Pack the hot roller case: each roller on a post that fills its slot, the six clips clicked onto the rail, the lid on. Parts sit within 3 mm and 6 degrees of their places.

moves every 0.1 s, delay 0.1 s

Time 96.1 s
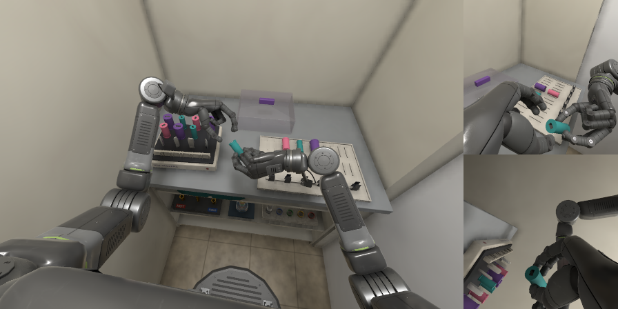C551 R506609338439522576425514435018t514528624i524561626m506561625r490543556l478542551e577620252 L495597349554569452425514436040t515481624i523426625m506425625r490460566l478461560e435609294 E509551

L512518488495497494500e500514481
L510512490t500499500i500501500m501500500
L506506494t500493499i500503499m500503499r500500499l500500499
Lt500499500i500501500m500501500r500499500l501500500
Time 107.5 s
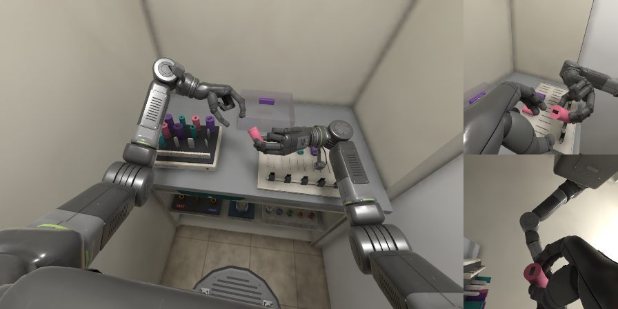C551 R518603347412520542453465419024t515527624i524566625m507566625r490542556l478542551e578607274 L504591358550568446416522450040t515481624i523426625m506426625r490460566l478461560e439595307 E509551

hold
L499499498500500500500
hold
hold
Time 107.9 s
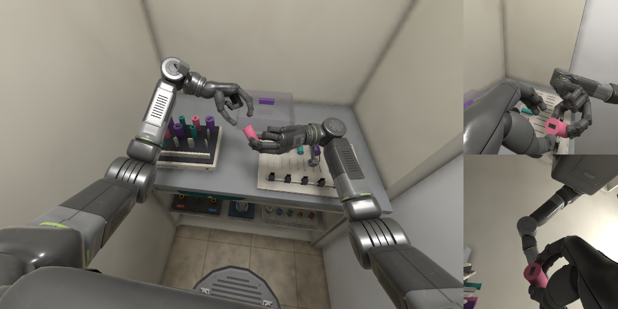C551 R517602347410518541455466417024t515527624i524566625m507566625r490542556l478542551e578607275 L506590358550567445416523451040t515481624i523426625m506426625r490460566l478461560e439595307 E509551

hold
hold
R500499499
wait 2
L505507493500499499500t500499500
L510514488500499497500t500492499i500504499m500504499r500500499l500500498e498514489
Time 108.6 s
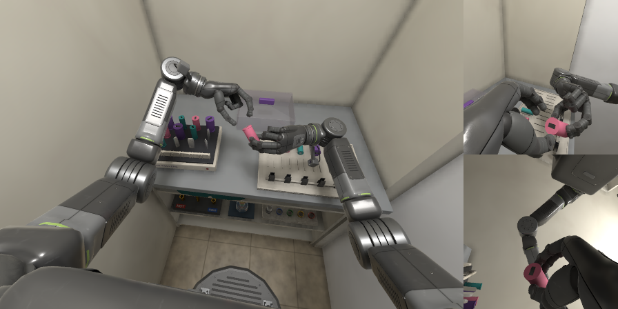C551 R517602347411519541455466417024t515527624i524566625m507566625r490542556l478542551e578607275 L506590358550567445416523451040t515481624i523426625m506426625r490460566l478461560e439596307 E509551

L512517485t500499500i500500501m501500500r500500501l501500500e498515488
L509512489t500492499i500504500m500504499r500500499l501500499
R500499499 L505505493t500502501i500500501m500500501r500500501l500500501
Lt500495500i500503499m500503500r500500499l500499500
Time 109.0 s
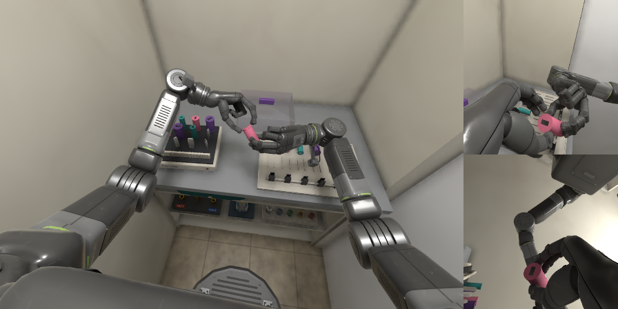C551 R517602347411519541455466417024t515527624i524566625m507566625r490542556l478542551e578607275 L510596354552565445417525451032t515475623i523429625m506428624r490460565l479461559e439601303 E509551

L501499499t500504501i500499500m500499501r500500501l500500501
Lt500500501i500503500m500502500
L500499499t500502500i500503500m500504500
Li500504500
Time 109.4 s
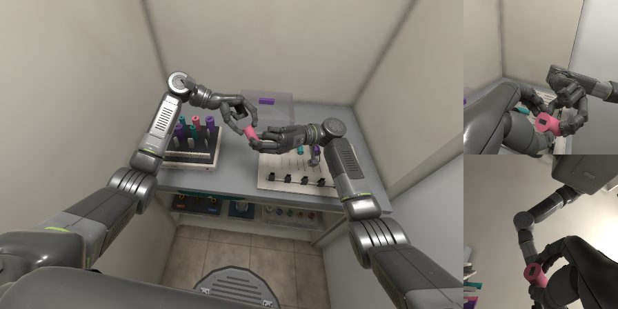C551 R517602347411519541455466417024t515527624i524566625m507566625r490542556l478542551e577607275 L510596354552565445417525451032t515477625i523430625m506430625r490460566l479461560e439601303 E509551

Li500505500m500504500
Lm500504500
Lt500501500i500505500m500504500
Li500501500m500499500
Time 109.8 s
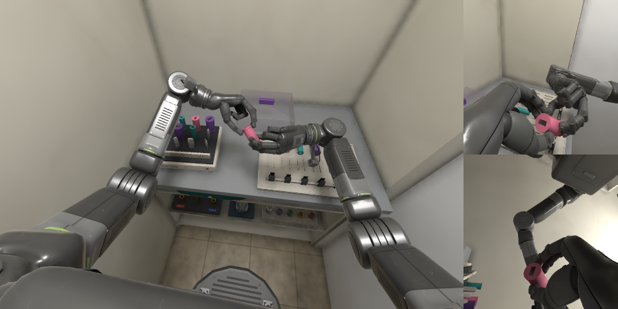C551 R517602347411519541455466417024t515527624i524566625m507566625r490542556l478542551e577607275 L510596354552565445417525451028t515477624i524435626m506434625r490460566l479461560e439601303 E509551

Lt501490499i499504499m500503499r500500498l500500499
Lt502480495i499508497m500508496r500500497l500500497
Lt502478494i499510496m500510496l501500497
Rt502518495i499490497m499491497r500501500 Lt501485496i499509497m500507497r500500497
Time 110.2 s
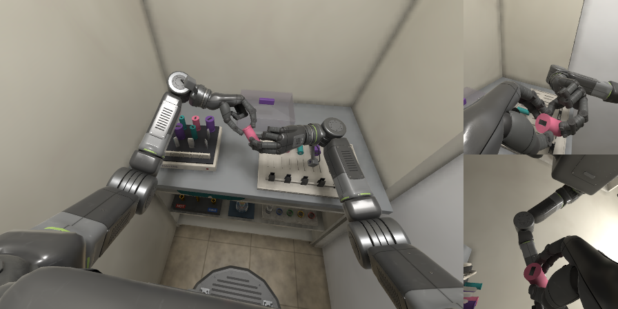C551 R517602347411519541455466417024t515527624i524566625m507566625r490542556l478542551e577607275 L510596354552565445417525451024t516474624i524435625m506435625r490460564l479461558e439601303 E509551

Rt501506499i500496499m500497499r500501500 Lt501484496i499510497m499509497r500500497l501499497
R501500498t500499500i500501500m500501500r500499500
Rt500499500m500501500r500499500 Lr500500497
R502500497t500501500m500499500 L500498499r500500497l500500498
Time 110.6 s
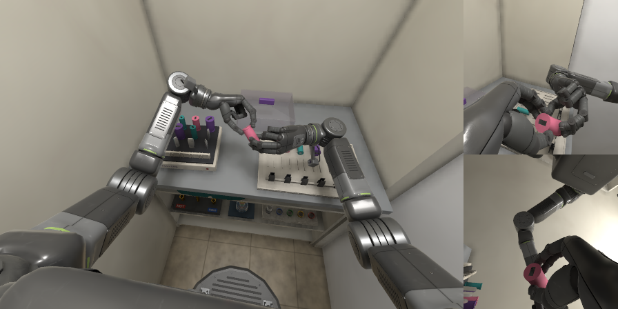C551 R517603347411519541455466417028t515525624i524568625m507567625r490542556l478542551e578607275 L510596354552565445417525451023t515475624i524436625m506436625r490460561l479460555e439601303 E509551

R504501495t500501500m500500499 L497495502
R508503492t500497500i500504500m500504500 L494491505i498509498r500499497l500500498
R512507489t500492500i500509500m500510500r500499504l500500503 L489485510
R515509489499501499500t501497500i500504500m500504500l500499503 L486483513500500501500
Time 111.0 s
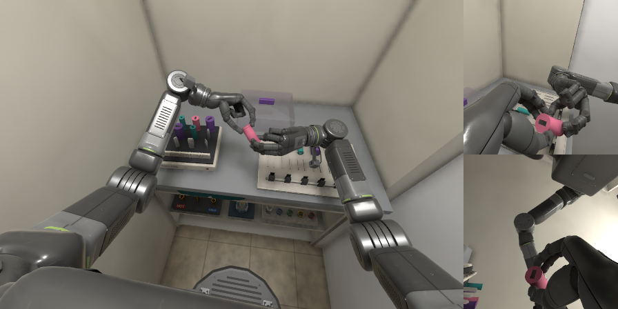C551 R519604345411519541455466417032t515523624i524570625m507569625r490542556l478542551e579608272 L509594355552565445417525451023t515475624i524436625m506436625r491459558l479460553e438599304 E509551

R517510497497506496500t500499500m500502500l501498505 L484489515503498504500m500508497r499499499l500499499
R518511508493511492500r500499505 L484499516507497508500
R518512515491515490500l500500502 L483506516509496511500
R517511517491516489500r500500504l500500502 L483507515509496512500r500498499l500499499
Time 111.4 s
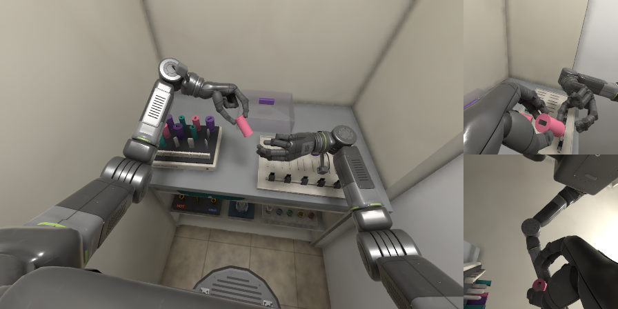C551 R526608346416527547446464424038t515520624i524573625m507573625r490540562l479540556e584609268 L503592361549571450416522450023t515475624i524436625m506436625r490458557l478459552e435594308 E509551

R517511518491517489500r500500502 L483507515509495512500
R517511518491517488500r500500502l500500502 L484507515510495512500
R517512518491516489500 L484507515510496511500
R517512518491516489500l500500502 L484506515510496511500
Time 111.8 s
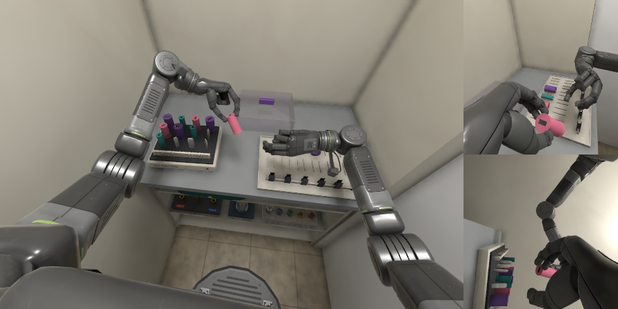C551 R533614353433544559426466442038t515520624i524573625m507573625r490540565l478540558e588608266 L496596368540584462417516447023t515475624i524436625m506436625r490457556l478458551e431591309 E509551

R517511518491516489500r500500501l501500501 L484507515509496511500
R516511518491517489500 L484507515509495512500
R517511519491517489500l501499501 L484507515509496512500
R516512519491516489500 L484507515510496512500
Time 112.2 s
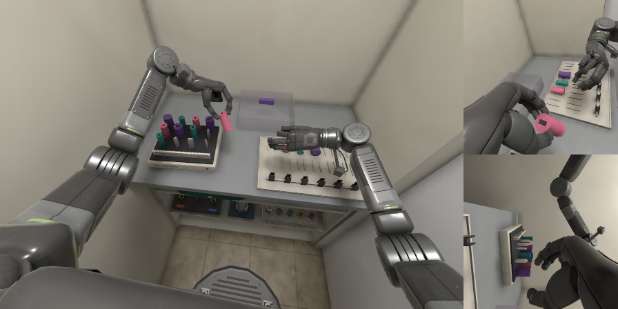C551 R540619361453560565412471463038t515520624i524573625m507573625r490540566l479540559e591606267 L490599374528592474418510444023t515475624i524436625m506436625r490457556l478458551e428588310 E509551

R517511519491516489500 L484508515510496511500
R516512519491516488500 L484508516510495511500
R517512519491517488500 L485508515509495511500
R516512519491516488500 L484508515509496512500
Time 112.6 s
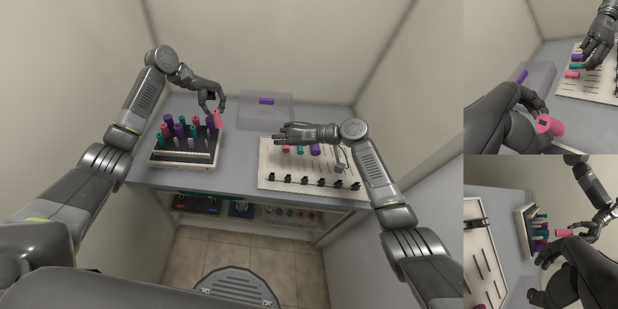C551 R547625369477573564403482485038t515520624i524573625m507573625r490540566l479539560e592603270 L484603381515598487420505440023t515475624i524436625m506436625r490457556l478458551e426587310 E509551

R517512520491516489500 L484510514509496511500t500483495
R515513520491516489500 L484513514509496510500
R513521516493513491500 L487518509506497507500
R508525510495509494500 L489520505
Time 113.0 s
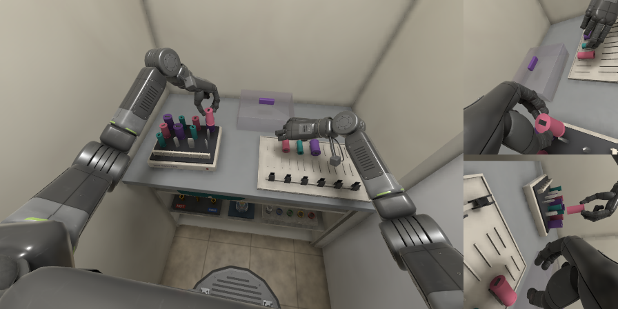C551 R554630376501582557400496507038t515520624i524573625m507573625r490540566l479539560e591599275 L477607387502600499423501437023t515474624i524436625m506436625r490457556l478458551e424587310 E509551

R505520504497505497500 L493515500
hold
hold
hold
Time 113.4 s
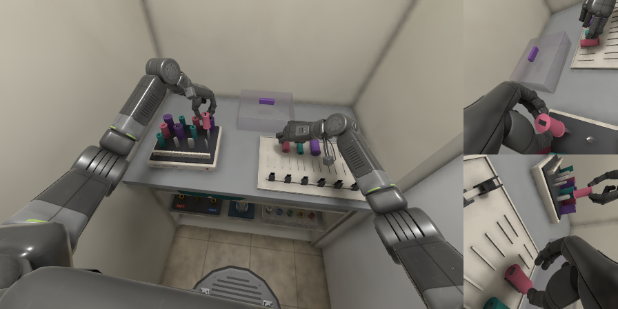C551 R556637378507584554401500513038t515520624i524573625m507573625r490540566l479539560e589599276 L475612388500600500423500436023t514475624i524436625m506436625r490457556l478458551e423588308 E509551

R500499499
hold
R499501500 L501500499
R499511503 L501503499500498500500
R500523506501500500500 L502507499499497500500
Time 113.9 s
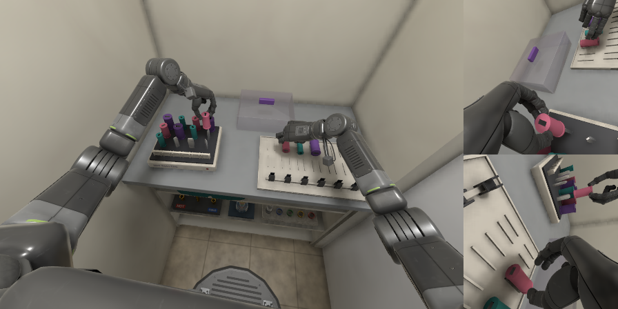C551 R556637378507584554401500513038t515520624i524573625m507573625r490540566l479539560e589599276 L475613388500600500423500436023t514475624i524436625m506436625r490457556l478458551e423589308 E509551

R500528505 L502509499499497499500
R500524502 L501509499
R499516499 L500508499
R500509498t500503500i500497500m500497500 L500509499
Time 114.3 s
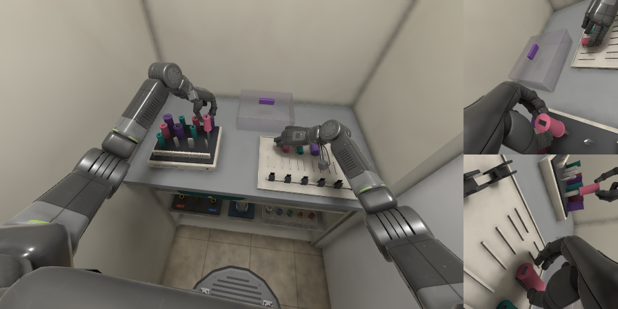C551 R556646380507584554401500513038t515520624i524573625m507573625r490540566l479539560e585600277 L475616388501600499425500434023t514475624i524436625m506436625r490457556l478458551e424590308 E509551

Rt500505500i500495500m500495500 L500514499
R501501499i500495500 L501521499
Rt500504500i500495500m500495500 L500524499
R500499499t500504500i500495500m500495500 L500524499
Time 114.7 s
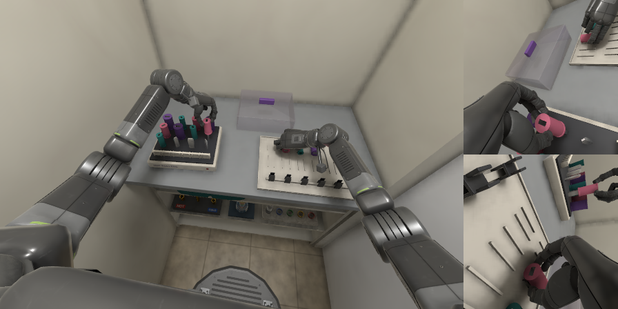C551 R556649380507584554401500513030t515524624i524569625m507569625r490540566l479539560e585601277 L475621388501600499425500434023t514474624i524436625m506436625r490457556l478458551e424592307 E509551

Rt500499500i499500500m500495500 L500518499
Rt501509498i499496499m500497499r500500499l500500499 L501513498t502487497i499507498m500506498
Rt502520495i499492498m499494497r500500497l500500497 L500505498t500496499i500502499m500502499
R500497499t503528491i499488496m499490495l501500497 L499500498t500501500i500499500m500499500
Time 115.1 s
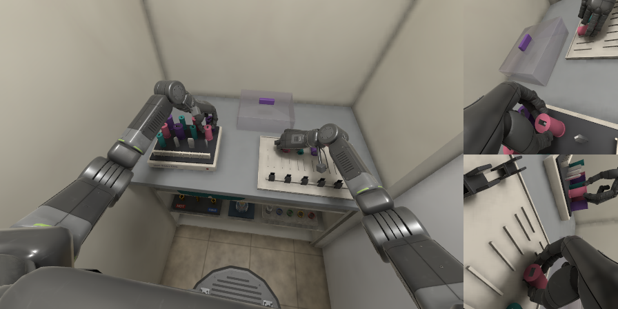C551 R556649380507584554401500513027t515525624i523567625m507566626r490540566l479539559e585601277 L476629388501600499425500434024t515475624i524436625m506436625r490457556l478458551e425595305 E509551

R500484499t502525492r500500497 L498499497t500501500i500498500
R498470498501498500500t502525491i498485495m500487495r500500497l501501497 L498496497i499500500
R491462494503495502500t502525492i498486496 L499484497499500500500t500501500i500499500m500499500
R482464489506491504500r500500497 L502471496497500498500t500504500i500496500m500496500
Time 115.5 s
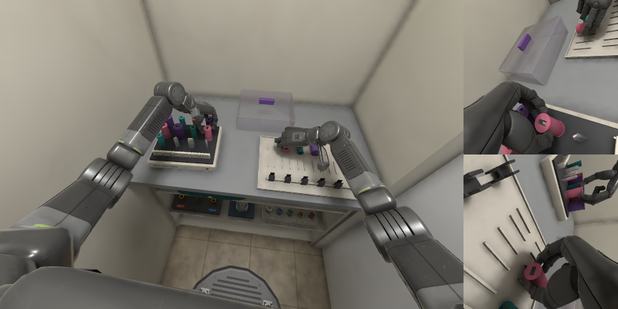C551 R556642380507583555401500512024t515527624i524566625m507566625r490540562l479540555e587600277 L475629387501600499425500434027t515476624i524434626m506433625r490457556l478458551e424594304 E509551

R474468484508487506500r500500497l500500498e508503492 L507465494492499494500t500505500i500491499m500492499r500502504l500501504
R471472482509485507500 L511469491487499491500t500503500i500492500m500493500r500501503l500501503
R470477482509484507500r500501497l500500498 L514476489483499489500i500496500r500502507l501502506
R469478483510484508500 L515479489482500488500r500501504l500500503
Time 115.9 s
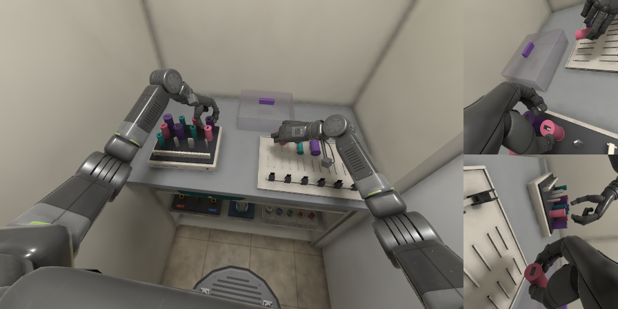C551 R546631375491577563400492495024t515527624i524566625m507566625r490540559l479540553e589602274 L478618385509599487426498433039t514480624i524426625m506426625r490458559l478459554e426590309 E509551

R469478483510484507500 L515480489482499487500r500500504l500500503
R468477483510484508500r500501499l500501499 L515480489482499487500r500500502l500500502
R468476483510484507500 L515480488482499488500r500500502
R469477483509484507500 L515481488483499488500r500500502
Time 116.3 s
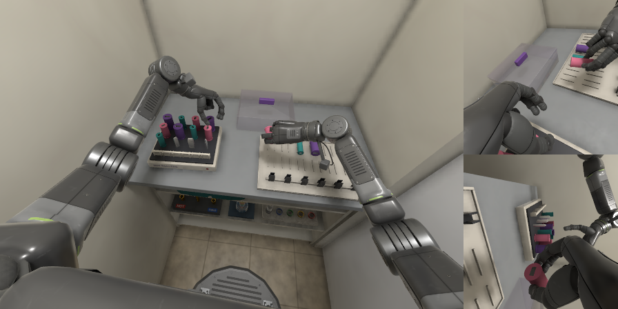C551 R533622369471567568405485474024t515527624i524566625m507566625r490541557l479541552e587604272 L484610380525590465426495433039t514480624i524426625m506426625r490459564l478460558e431586312 E509551

R469478483509485507500t503525491r499501499l500501499 L515481488483499488500r500500502l501500501
R470478483510484508500 L515482488483499488500r500501501
R468478483510484508500 L515481488482499488500r500501501
R469477484510484507500 L515482488482499488500l500501501
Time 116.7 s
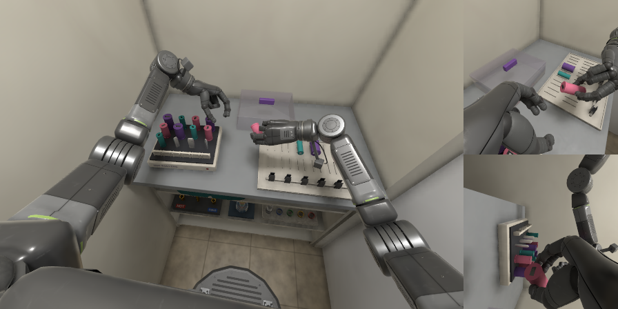C551 R521614363451555568414481453024t515527624i524566625m507566625r490542556l478542551e584606272 L490603376538576447425491434039t514480624i524426625m506426625r490459566l479460559e435584314 E509551

R468477484509484507500 L515481488482500488500
R471478485509485507500 L514483488484500489500
R480485490506490505500 L510488491489500492500
hold
